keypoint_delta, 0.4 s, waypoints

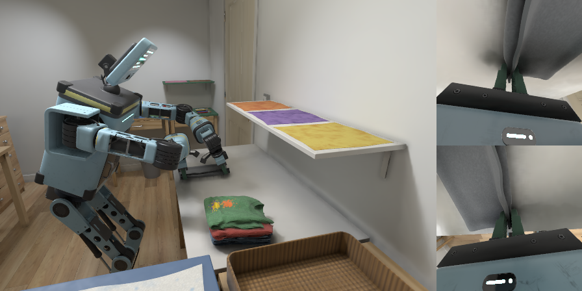R -186 577 1185, 9 97 22, 23 19 -95, 11. L 28 576 1242, 32 91 26, -23 -19 95, 12. Base. Camera 598, 0 33 95, 100 1 0

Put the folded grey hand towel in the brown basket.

R498501504503501492500499504 L500502504500501494497498505 B500500500
